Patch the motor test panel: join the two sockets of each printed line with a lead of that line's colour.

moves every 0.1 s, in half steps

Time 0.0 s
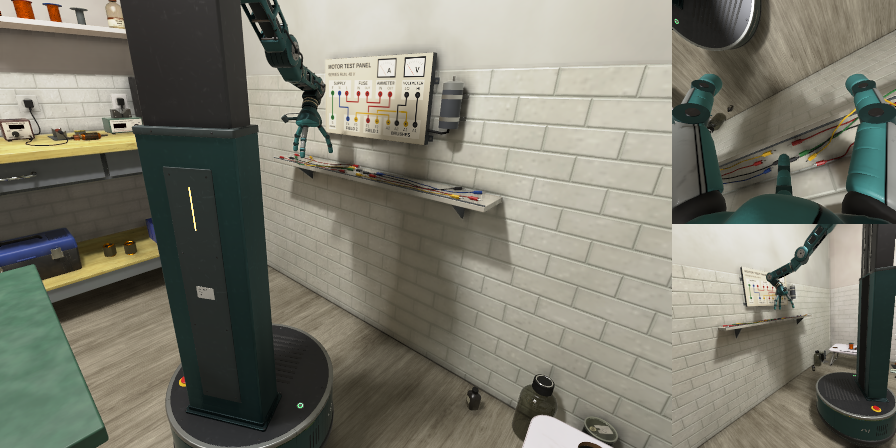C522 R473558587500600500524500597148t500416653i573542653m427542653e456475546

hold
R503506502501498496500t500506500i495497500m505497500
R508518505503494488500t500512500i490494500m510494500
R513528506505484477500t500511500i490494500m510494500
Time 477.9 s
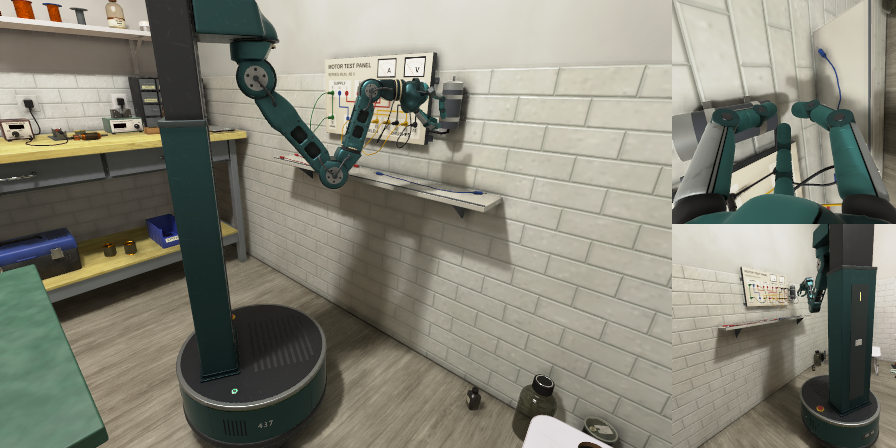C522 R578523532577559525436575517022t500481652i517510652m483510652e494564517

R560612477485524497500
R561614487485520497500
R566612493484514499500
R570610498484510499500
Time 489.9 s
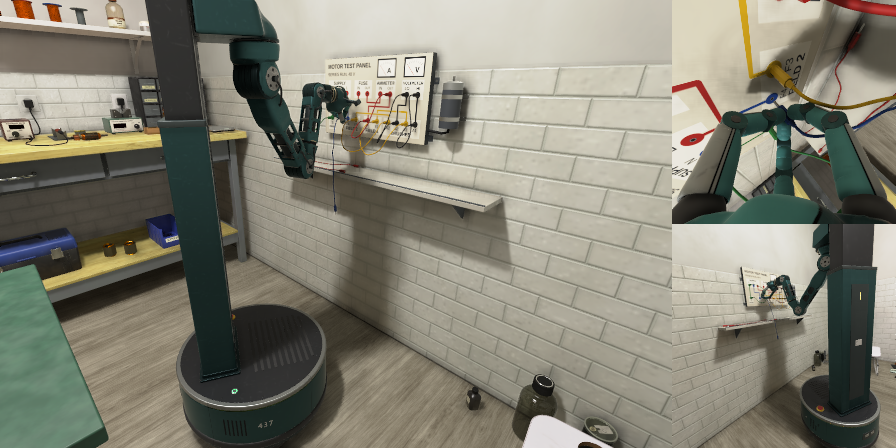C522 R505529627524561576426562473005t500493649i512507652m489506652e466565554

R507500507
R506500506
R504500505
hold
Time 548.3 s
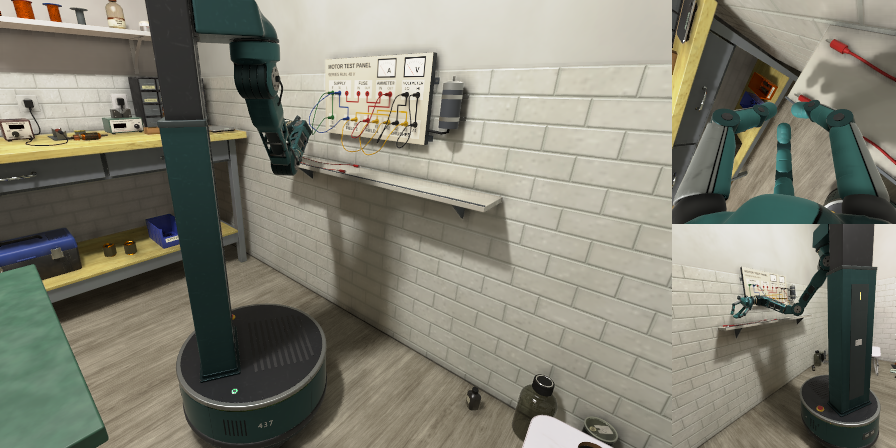C522 R432566669457563565547577457021t500481652i517510652m484509652e453563561

R527546525482470512500
R528528511485476509500
R519512503490486505500
hold
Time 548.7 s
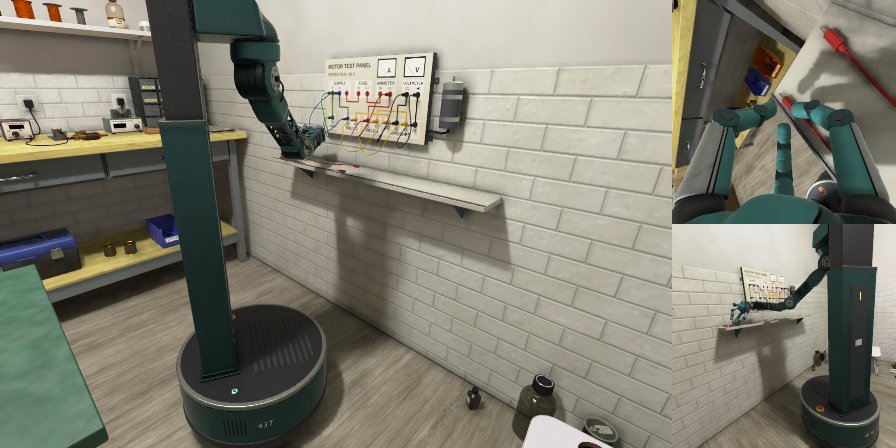C522 R437573672443565550549576457021t500481652i517510652m484509652e461551572

R501502498
hold
hold
hold
hold
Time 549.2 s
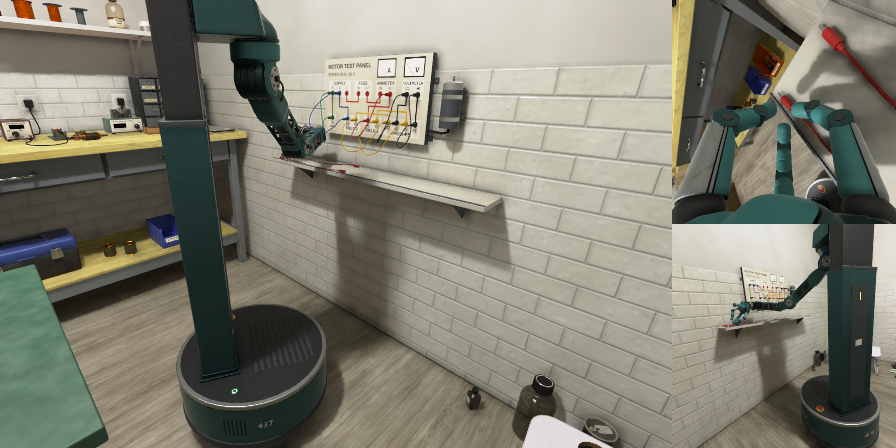C522 R437573672443565549549576457021t500481652i517510652m484509652e461551572

R493502507
R488506514
R484510518501498498500
R484514518
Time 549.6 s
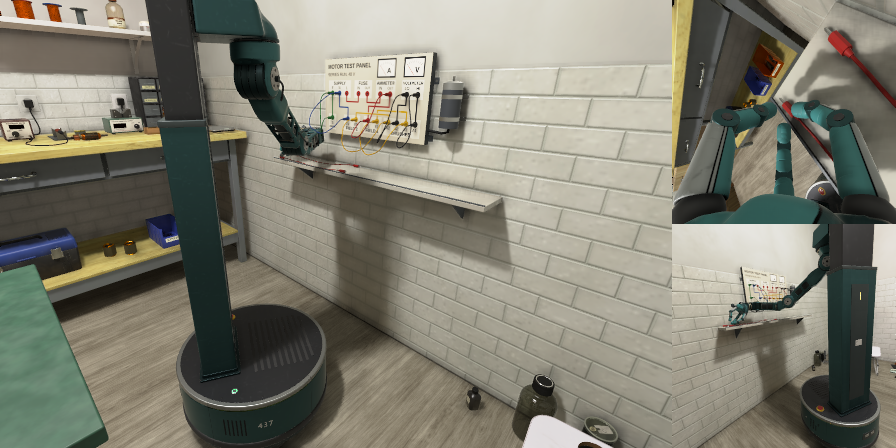C522 R434575675443565549550576458021t500481652i517510652m484509652e460549574

R488518514
R496516507t500501500i499499500m501499500
R505512508t500503498i496498498m504498498
R510506511t500507497i492495496m508496496
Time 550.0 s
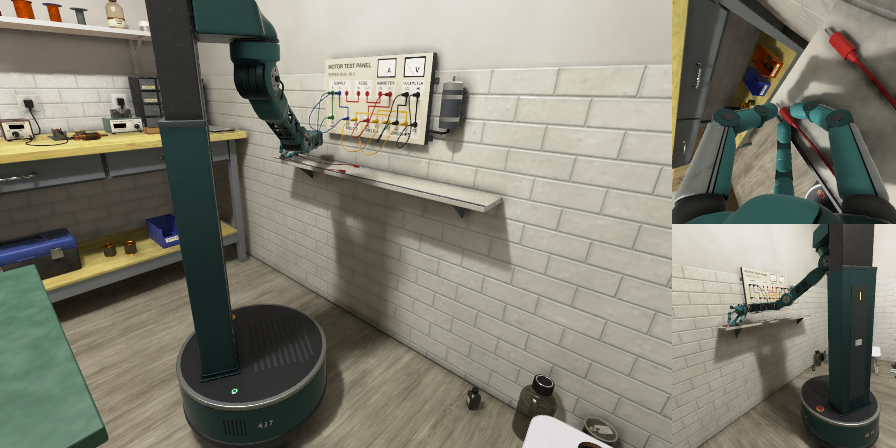C522 R433578676443565549550576458018t500482652i515509652m485508652e460545577

R506508509t500508497i490494495m509495495
R503510502t500506498
R501508498m505497498
R500508500498500499500
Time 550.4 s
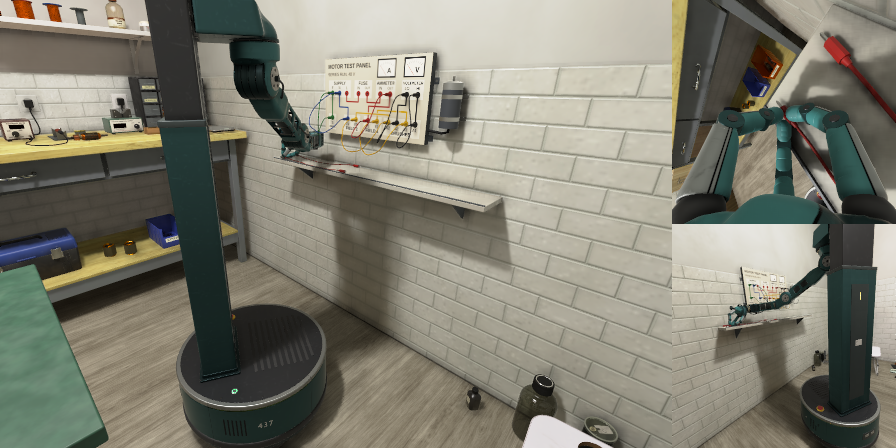C522 R434578677443565550550576458006t500490649i510506650m490506649e461543578

hold
R500506500
hold
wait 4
R497498498
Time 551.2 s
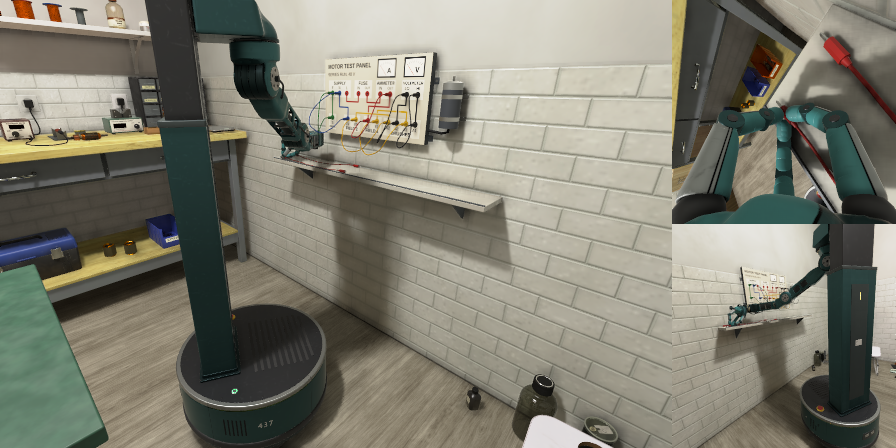C522 R434578677443566549550575458005t500490649i510506650m490506649e461542579

R493492496502500497500
R485490486512502489500m505497497
R478492476522506481500
R476498470521506483500
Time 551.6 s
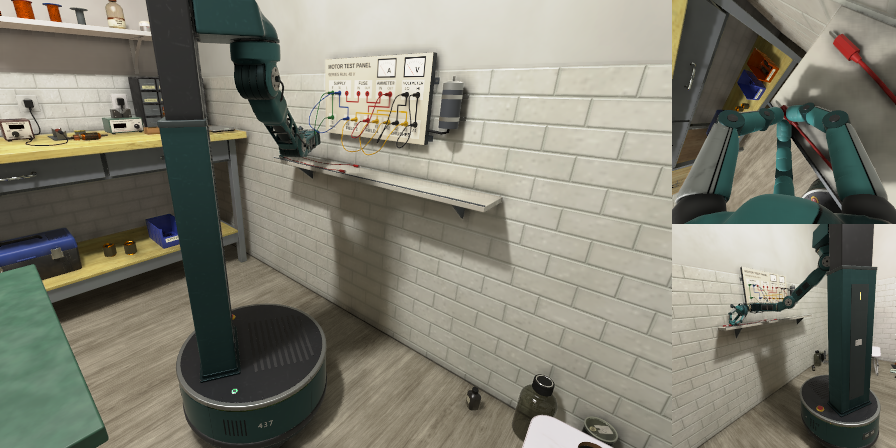C522 R433577676447566554554575461006t500490649i511506650m490506650e457552572

R479502477515504488500t500498501i497498499m503498499
R489504488509502494500t500499500i495497498m504497498
R496504495t500501500i495497497
R498504499500502500500t500501500
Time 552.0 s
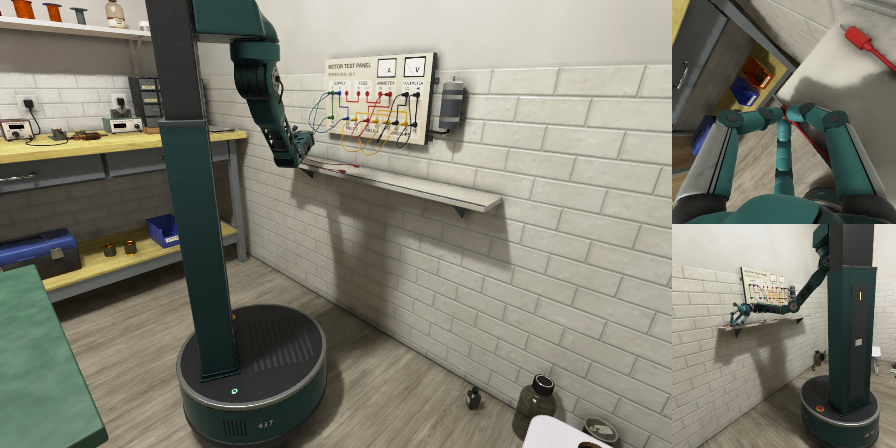C522 R429577672454564562559574467006t500489649i511506650m490506650e454559566

R500506500499504502500i495497497
R500508500500504500500t500499500i496497498
Rm503498498
Ri496498498
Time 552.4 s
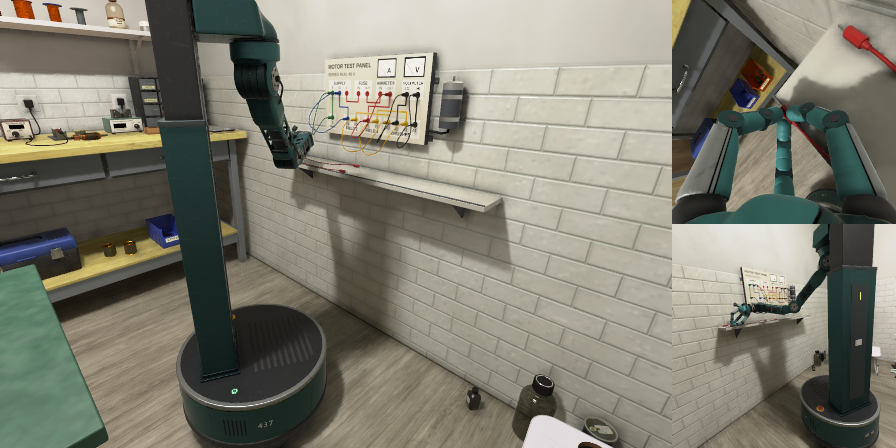C522 R429577672456564563558574466006t500490649i511506650m490505649e453559565

R500508500497500501500
hold
Rt500501500i494497497m504498498
Rm505497498
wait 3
